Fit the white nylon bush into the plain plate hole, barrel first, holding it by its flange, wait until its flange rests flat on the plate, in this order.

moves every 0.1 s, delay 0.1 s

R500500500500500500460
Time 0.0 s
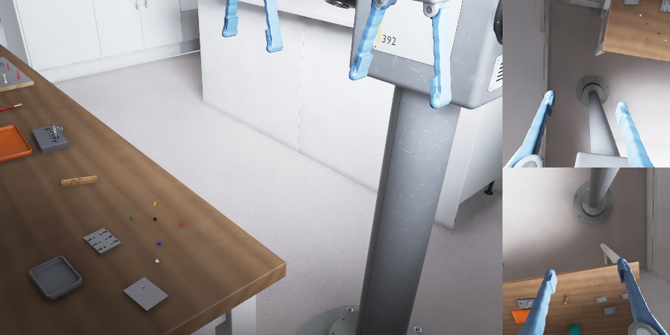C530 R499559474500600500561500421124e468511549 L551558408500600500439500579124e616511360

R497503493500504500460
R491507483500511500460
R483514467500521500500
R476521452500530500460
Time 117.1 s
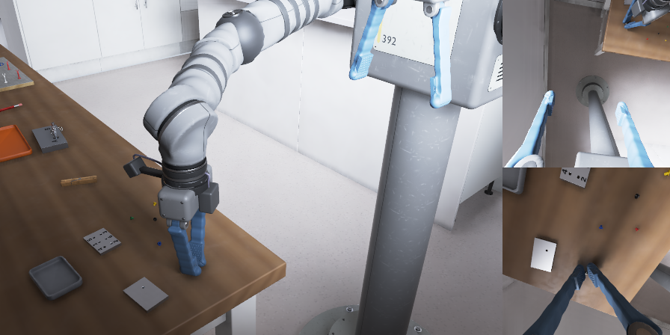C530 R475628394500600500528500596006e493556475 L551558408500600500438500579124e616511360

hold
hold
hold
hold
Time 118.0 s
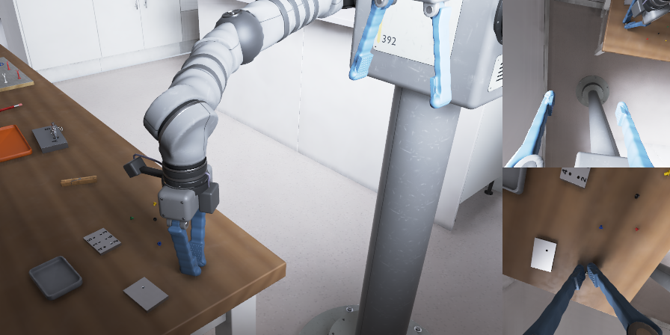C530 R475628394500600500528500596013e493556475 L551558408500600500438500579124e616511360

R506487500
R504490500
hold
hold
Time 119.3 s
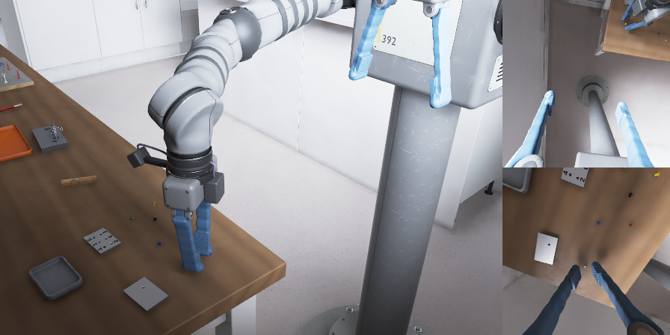C530 R477624394500600500530500595024e492555476 L551558408500600500439500579124e616511360

R495507503500539500500
R495508503500544500500
R496508502500540500500
R497507501500532500500e501502500
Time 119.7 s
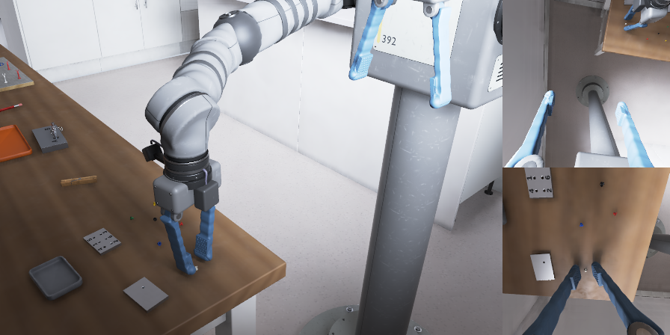C530 R476626394500600500565500576024e492557476 L551558408500600500439500579124e616511360

R499507500500520500500
R500507500
R500506500
R500506500
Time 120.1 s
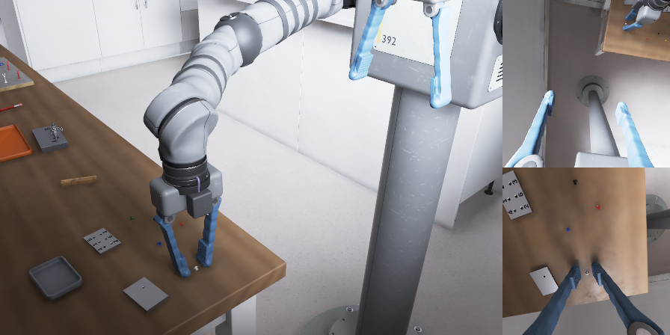C530 R475628395500600500581500559024e493558476 L551558408500600500438500579124e616511360

hold
hold
R500506500500500500490
R500506500500500500490
R500506500500500500490
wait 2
R500505500500500500494
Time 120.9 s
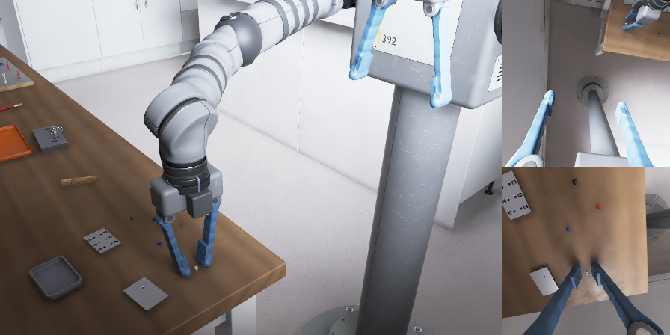C530 R476628394500600500581500559014e493558476 L551558408500600500438500579124e616511360

hold
hold
hold
hold
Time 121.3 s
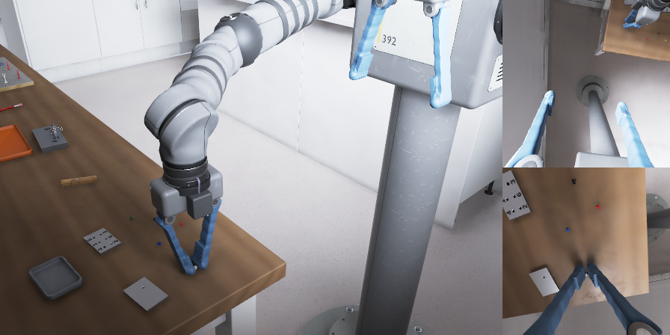C530 R476628394500600500581500559006e493558476 L551558408500600500438500579124e616511360

R500503500500500500508
R500501500500500500518
R501496499
R503492497
R506489497
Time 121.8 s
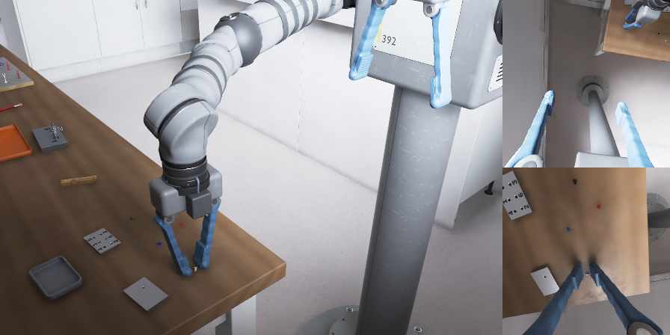C530 R475628394499600500581501558024e493558476 L551558408500600500438500579124e616511360

R504486495
R503490497
hold
hold
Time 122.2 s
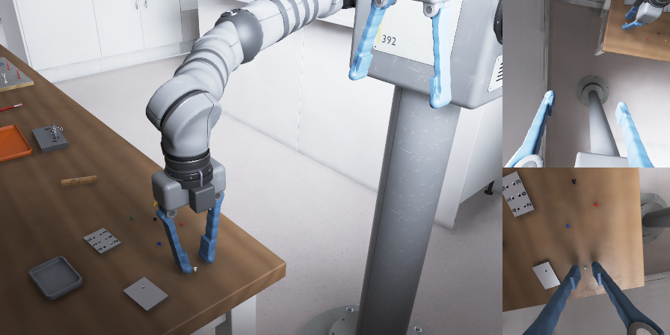C530 R477624393500600500581501558024e493555475 L551558408500600500439500579124e616511360

hold
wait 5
R499502501500509500500
R497504502500518500500
R497507504500528500500
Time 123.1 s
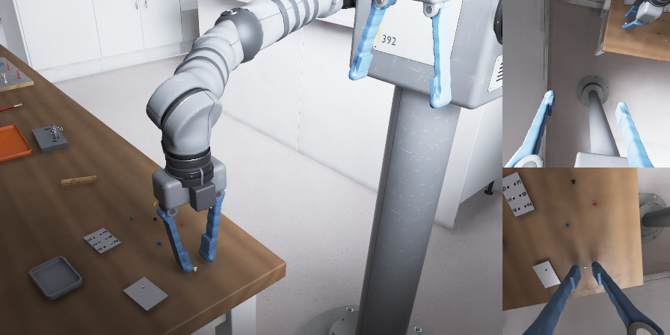C530 R477624393500600500582500557024e493555475 L551558408500600500439500579124e616511360

R496508504500532500500
R498507503500529500500e498503502
R498506502500523500500e500501501
R499507501500514500500
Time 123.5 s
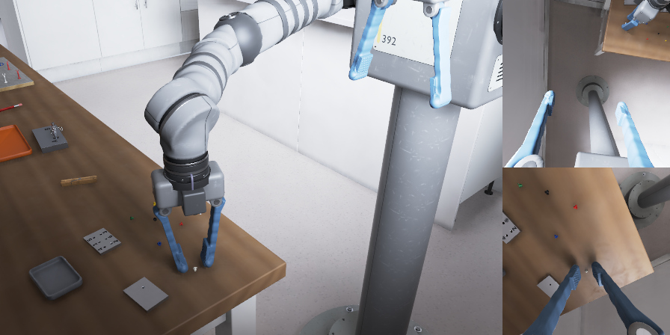C530 R476626394500600500596500527024e492557476 L551558408500600500438500579124e616511360

R500507500
R500507500
R500506500
hold
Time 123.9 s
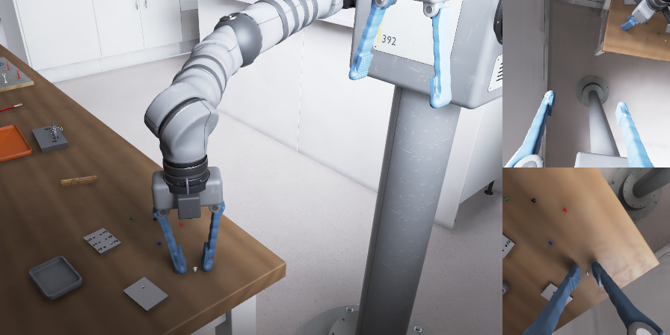C530 R476628395500600500599500515024e493558476 L551558408500600500438500579124e616511360

hold
R500506500500500500490
R500506500500500500490
R500506500500500500490
hold
R500505500500500500493
hold
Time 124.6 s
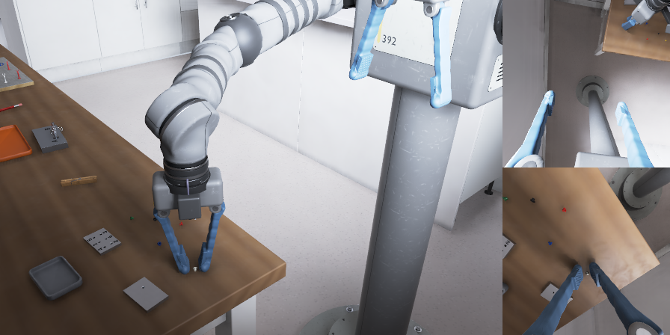C530 R476628395500600500599500515014e492558476 L551558408500600500438500579124e616511360

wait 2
R500503500
R500501500
R500500500
R500499500
R500497500
R500494500
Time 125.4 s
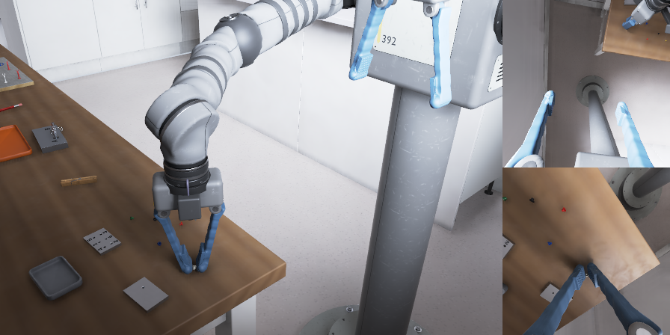C530 R476628395500600500599500515006e492558476 L551558408500600500438500579124e616511360

R500491500
R500490500
R500492500
hold
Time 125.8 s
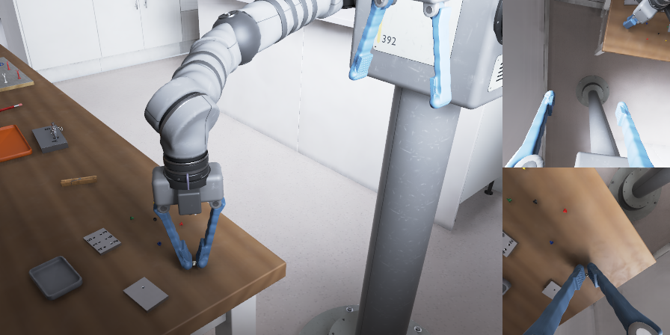C530 R476626395500600500599500515006e492557477 L551558408500600500439500579124e616511360

hold
hold
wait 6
R498499499501493500500
R496498499502485500500
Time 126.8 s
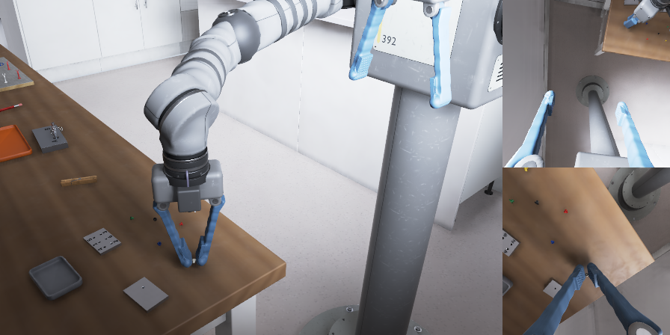C530 R476625395500600500599500515006e492556477 L551558408500600500438500579124e616511360

R494497497504473501500
R493496497505465502500
R491495496505459503500
R490495496504457503500
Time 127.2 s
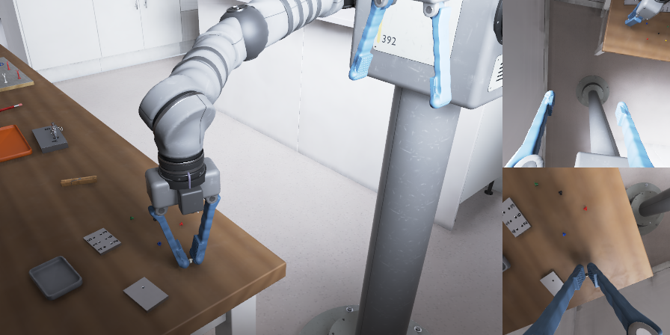C530 R474624394498600504590500544006e495553473 L551558408500600500438500579124e616511360

R489496495504456504500
R489496495504456505500
R490497494503456505500
R489498495503456506500
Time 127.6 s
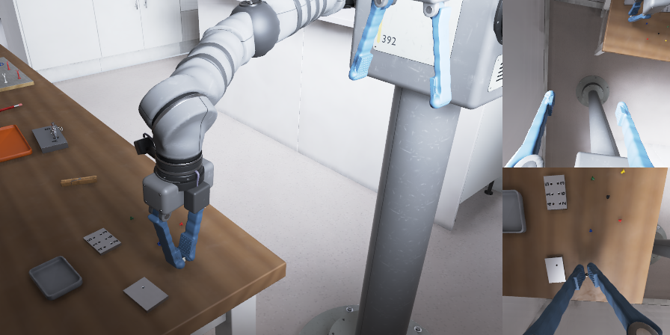C530 R470623392491599506557500582006e500550468 L551558408500600500438500579124e616511360

R489498494502456506500
R489498494501456506500
R489499494500456506500
R489500494500456506500
